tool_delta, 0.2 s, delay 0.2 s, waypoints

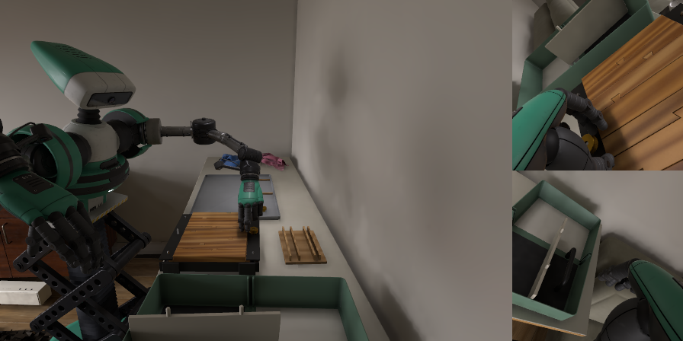R -297 268 420, 0 100 0, 98 0 -19, 96, tips 15 -12 123, 21 106 124, 4 106 125, -13 107 122, -28 104 102. L -32 453 872, 1 100 -1, 0 1 100, 30, tips 15 -24 125, 24 -68 126, 6 -71 126, -10 -41 66, -21 -39 60. Base. Camera 566, 0 30 95, 100 0 0

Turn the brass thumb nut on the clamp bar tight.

R499501501500500498500t500500500i500500500r500500500 L468475506500500500499t500500500i500500500m500503499l500500500 B500500500
